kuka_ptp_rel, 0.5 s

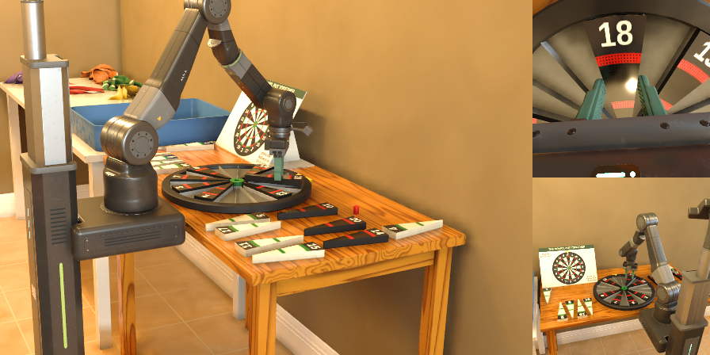R joints -14 44 90 0 46 50, 548 58 62, 0 0 -100, -59 -81 0, 40. Torso joints 446. Base. Camera -553 -1919 700, 45 85 -28, 88 -47 2

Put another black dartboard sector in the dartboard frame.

PTP_REL {A1 -0.03, A2 1.16, A3 0.17, A4 0.00, A5 -1.32, A6 0.03}
GRIP(30.1)
